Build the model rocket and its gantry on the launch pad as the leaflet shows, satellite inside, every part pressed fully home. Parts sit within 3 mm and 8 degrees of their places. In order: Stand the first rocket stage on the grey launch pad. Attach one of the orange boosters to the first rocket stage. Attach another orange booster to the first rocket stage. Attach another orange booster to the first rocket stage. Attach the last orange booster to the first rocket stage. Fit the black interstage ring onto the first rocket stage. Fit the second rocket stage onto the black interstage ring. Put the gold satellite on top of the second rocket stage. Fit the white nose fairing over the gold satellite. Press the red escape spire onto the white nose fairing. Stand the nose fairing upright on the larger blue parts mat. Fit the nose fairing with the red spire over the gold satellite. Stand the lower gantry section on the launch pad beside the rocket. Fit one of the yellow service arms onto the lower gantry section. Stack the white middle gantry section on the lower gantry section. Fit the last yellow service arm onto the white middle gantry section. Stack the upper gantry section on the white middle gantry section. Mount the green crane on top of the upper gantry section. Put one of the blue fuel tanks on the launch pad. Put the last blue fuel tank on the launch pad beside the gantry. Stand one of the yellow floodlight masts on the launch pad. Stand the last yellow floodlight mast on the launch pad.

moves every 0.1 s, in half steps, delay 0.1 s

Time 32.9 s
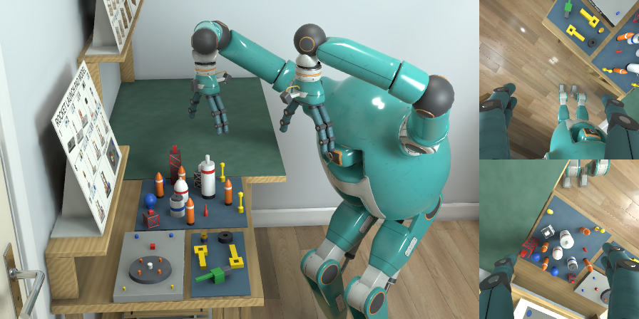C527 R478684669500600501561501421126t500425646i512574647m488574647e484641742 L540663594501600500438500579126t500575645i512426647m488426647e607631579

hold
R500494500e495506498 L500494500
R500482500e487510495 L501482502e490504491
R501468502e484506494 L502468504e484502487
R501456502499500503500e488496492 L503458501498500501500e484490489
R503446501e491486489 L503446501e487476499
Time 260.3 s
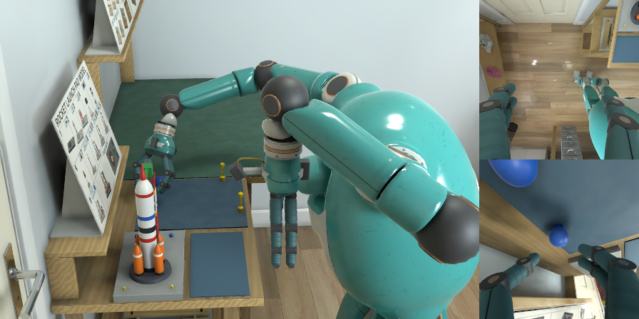C527 R437724647474582449589499454058t500461645i512537647m488537646e523659694 L515650470500600499500501600126t500575645i512426647m488426647e570624432

hold
R499502498t500504500i500496500m500496500
R499514498500502500500t500512500i500488500m500488500
R501528497i500488500
R502540499t500512500i500488500m500488500
R500542500t500504499i500497499m500497499
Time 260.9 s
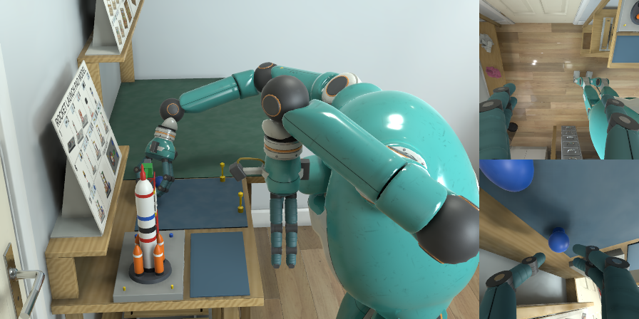C527 R437727646474582449588499453038t500472645i512527647m488527647e523660694 L516650470500600499500501600126t500575645i512426647m488426647e570624432

R500534500t500515496i500488497m500489497e496510495
R500520500t500502500i500498500m500498500
R500508500t500512496i500489497m500491498
Rt500521492i500481494m500483495
Rt500526489i500478492m500480493
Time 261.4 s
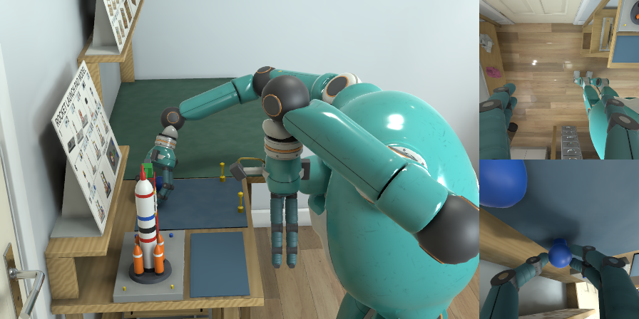C527 R437733647473582449588500453028t500477644i512523646m488522646e523663693 L516650470500600499500501600126t500575645i512426647m488426647e570624432

Rt500524490i500480493m500482494
Rt500522491
Rt500521492i500482494m500484495
R502502499t500519493i500483495m500485495
R501482497t500518493
R501454493i500484495m500486495
R501432482t500517494m500486496
R505432467500502500500i500485495m500487496
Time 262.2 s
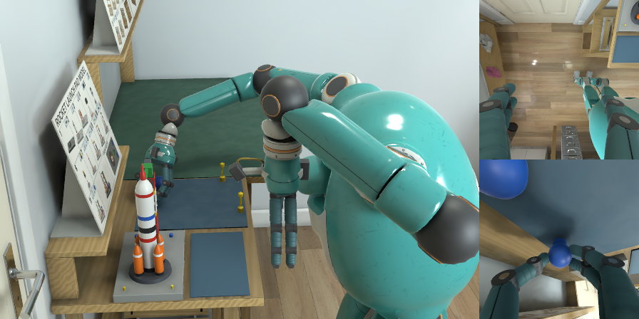C527 R437729646474582449588499453027t500478644i512523646m488521646e523661693 L515650470500600499500501600126t500575645i512426647m488426647e570624432

R510446448500504500500
R511464434e495474498
R513482425499504498500t500516494m500488496e488482492
R514494422e484492489
R515504419497504499500i500486496e481500486
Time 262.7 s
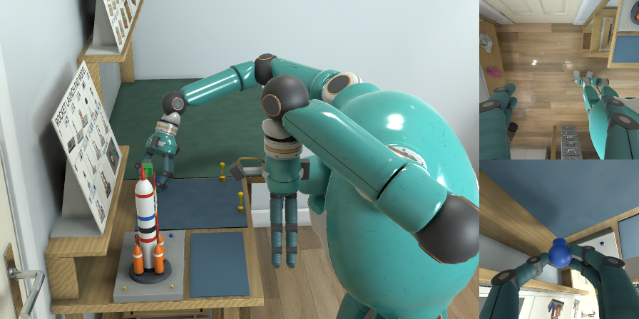C527 R440716632472582450587500451027t500478645i512523646m488521646e522653693 L516650470500600499500501600126t500575645i512426647m488426647e570624432

R513506420t500515495
R510508422500504500500
R503512420500504500500
R484518428
R467526440500502500500
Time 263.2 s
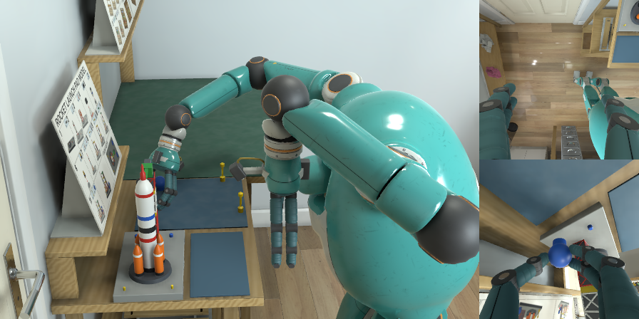C527 R443718610471582451585499447027t500477645i512522646m488521646e515655688 L516650470500600499500501600126t500575645i512426647m488426647e570624432

R457528462
R456526480500502500500
R472514495t500515495i500487496m500489497
hold
Rt500514495
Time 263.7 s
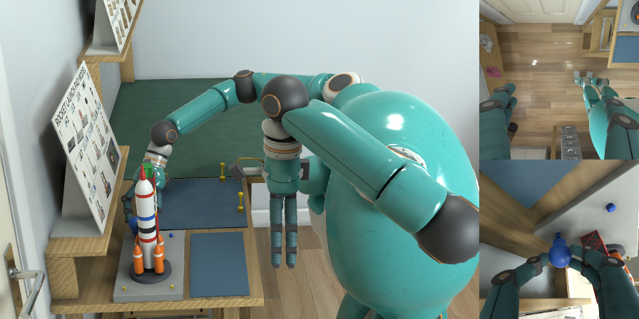C527 R434724601470582451584498446027t500477645i512522646m488521646e506661678 L515650470500600499500501600126t500575645i512426647m488426647e570624432

hold
R500502500
R500508500498500501500
R500512500497500499500e500502500
R500512500497500499500e499502498
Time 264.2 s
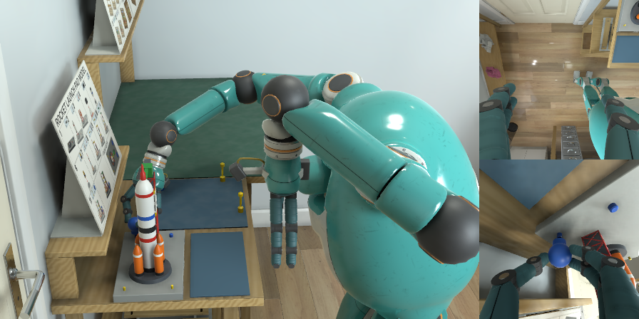C527 R434725601470582451584499446027t500477645i512522646m488521646e507661678 L515650470500600499500501600126t500575645i512426647m488426647e570624432

R500510500
R502516499
R502520499
R500514500
hold
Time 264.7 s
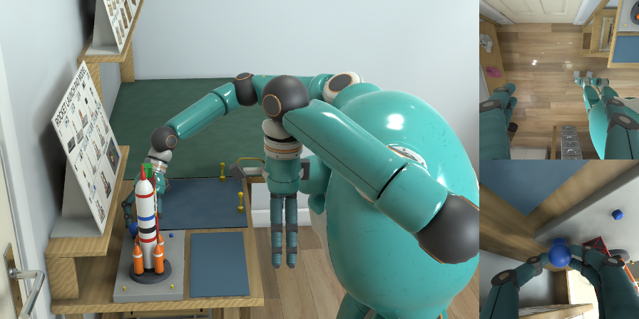C527 R434729601470581450584498446027t500477645i512522646m488521646e507663678 L516650470500600499500501600126t500575645i512426647m488426647e570624432

hold
Rt500510497i500491498m500492498
Rt500503499i500497499m500497499
Rt500499500i500501500m500501500
Rt500498500i500502500m500502500
Rt500497500i500503500m500503500
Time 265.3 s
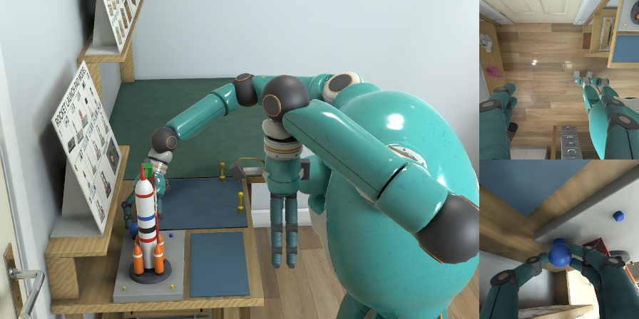C527 R434729601470581450584498446030t500476645i512524646m488523646e507663678 L516650470500600499500501600126t500575645i512426647m488426647e570624432

Rt500496500i500504500m500504500
Rt500493500i500506500m500508500
Rm500506500
hold
hold
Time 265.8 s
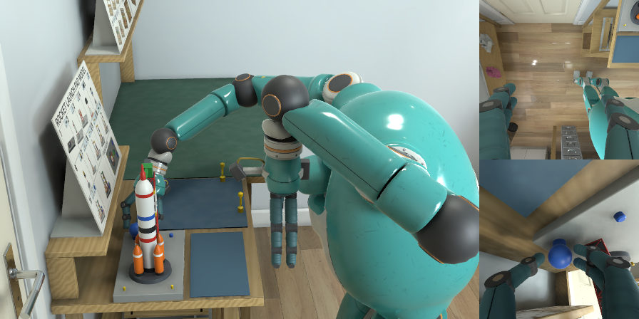C527 R434729601470581450584498446045t500468645i512530647m488530646e507663677 L516650470500600499500501600126t500575645i512426647m488426647e570624432

Rt500500501
Rt500500501
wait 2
R513498520502500499500t500496500i500504500m500504500
R528494545504500498500t500493500i500507500m500507500
R544490570507498495500
R552486589512496493500
R545484605516494491500e547458549
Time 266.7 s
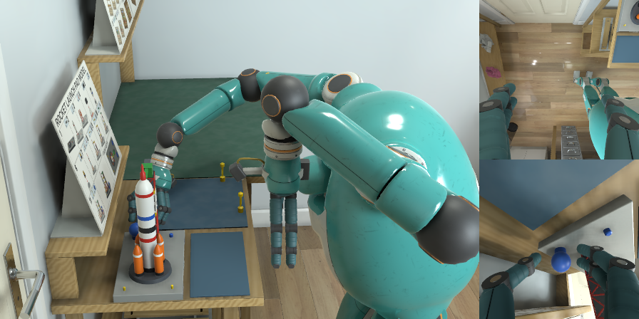C527 R439728610472583452585498447056t500463646i512536647m488536646e512660684 L515650470500600499500501600126t500575645i512426647m488426647e570624432

R534484614518494490500e543458540
R518484617518494490500e536468528
R501482617516496491500e525478517
R491486620516496491500e513484510
R486488619518496490500e503488503
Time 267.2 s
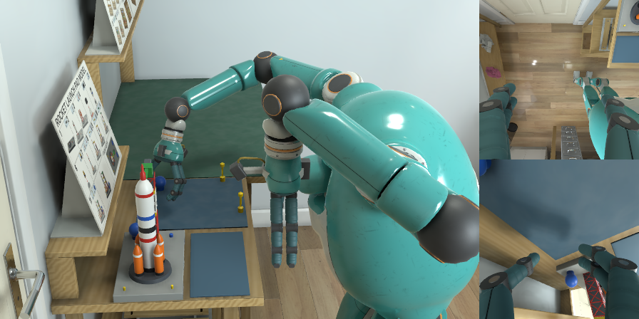C527 R446723640480591464587499450059t500461646i512537647m488537646e523651694 L516650470500600499500501600126t500575645i512426647m488426647e570624432

R481488617516496491500e497492497
R482492608515496494500
R489506585
R493514555
R497514528502500499500
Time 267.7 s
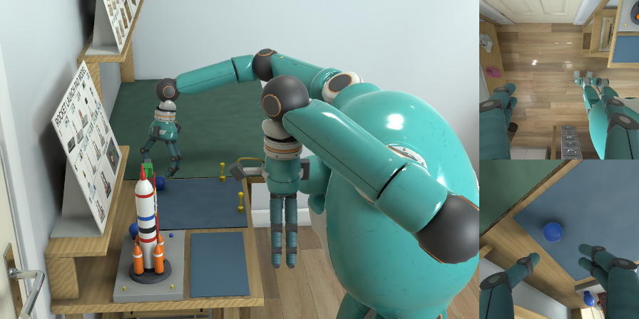C527 R442722670487596475589500454059t500461646i512537647m488537646e522650694 L515650470500600499500501600126t500575645i512426647m488426647e570624432

hold
hold
hold
R500514500t500504500i500496500m500496500
R500528500t500512500i500488500m500488500
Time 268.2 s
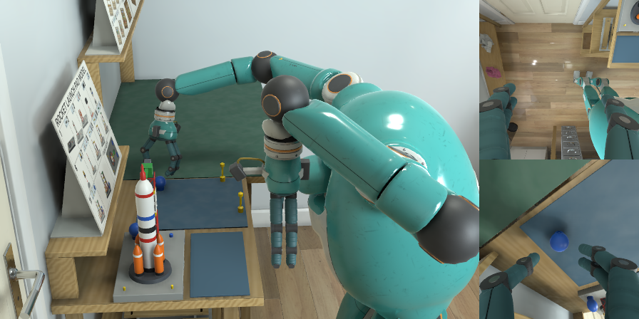C527 R442723673487596475589500454059t500461646i512537647m488537646e522651693 L516650470500600499500501600126t500575645i512426647m488426647e570624432

R500540500t500512500i500488500
R500540500t500513500i500488500m500488500
R500532500t500505499i500497500m500497500
R500520500t500516495i500488497m500488497
Rt500503499i500498500m500499500
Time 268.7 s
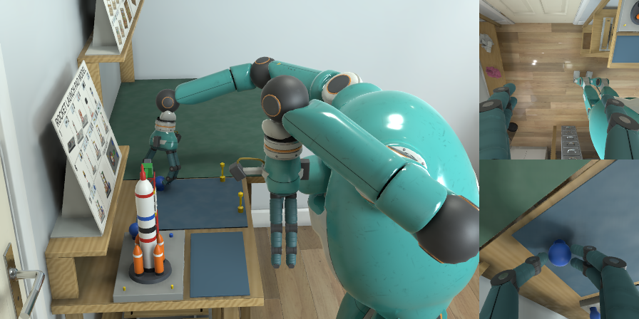C527 R442732673487596475589500454032t500475646i512525647m488525646e521656692 L515650470500600499500501600126t500575645i512426647m488426647e570624432

Rt500511497i500491498m500492498
Rt500519493i500485495m500485496
R500504500501500497500t500524490i500481493m500481494
Rt500522491i500482494m500482494
Rt500521492i500483495m500483495
